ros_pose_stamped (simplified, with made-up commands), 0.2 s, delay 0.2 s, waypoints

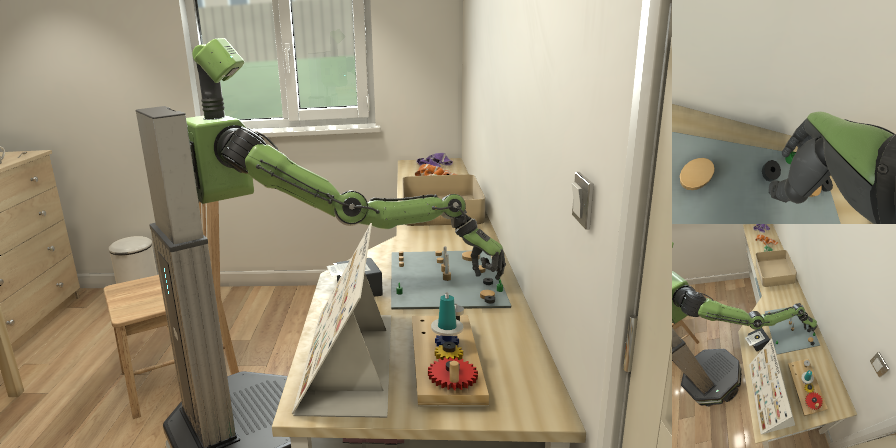R 611 -574 44, 0 0 -100, 50 -87 0, 25, tips 15 19 124, 15 75 126, 6 43 74, -10 40 66. Base. Camera -471 -1686 737, 45 83 -32, 87 -49 -6
pose: {position: {x: 0.6114, y: -0.5735, z: 0.0435}, orientation: {x: -0.966, y: -0.259, z: 0.002, w: 0.002}}
gripper: {position: 0.0247}
thumb: {thumb_x: 0.0150, thumb_y: 0.0192, thumb_z: 0.1240}
index: {index_x: 0.0148, index_y: 0.0745, index_z: 0.1256}
middle: {middle_x: 0.0061, middle_y: 0.0434, middle_z: 0.0740}
ring: {ring_x: -0.0098, ring_y: 0.0401, ring_z: 0.0661}
base: {forward: 0.0000, left: 0.0000, turn_left: 0.000}

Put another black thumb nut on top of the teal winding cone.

pose: {position: {x: 0.6166, y: -0.5698, z: 0.0258}, orientation: {x: -0.961, y: -0.278, z: 0.001, w: 0.001}}
gripper: {position: 0.0249}
thumb: {thumb_x: 0.0151, thumb_y: 0.0194, thumb_z: 0.1242}
index: {index_x: 0.0149, index_y: 0.0745, index_z: 0.1252}
middle: {middle_x: 0.0062, middle_y: 0.0431, middle_z: 0.0742}
ring: {ring_x: -0.0098, ring_y: 0.0401, ring_z: 0.0660}
base: {forward: -0.0001, left: 0.0000, turn_left: 0.000}
